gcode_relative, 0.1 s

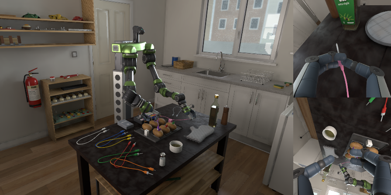R 528 -725 992, 28 44 -85, -96 10 -26, 34, tips 0 -26 129, 12 25 131, -12 25 131. L 716 -143 805, 67 31 -67, 10 -94 -34, 0, tips 0 6 127, 12 0 127, -12 -13 131. Base. Camera 954 -1832 1549, -38 87 -32, 91 40 2

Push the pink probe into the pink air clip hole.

T1 G91 G1 X0.0 Y0.0 Z0.0 A0.0 B0.0 C0.0 S33.3
T2 G91 G1 X-7.9 Y-6.3 Z7.2 A-1.7 B2.4 C1.1 S0.0
T2 M100 (middle) 0.0 0.1 -0.9
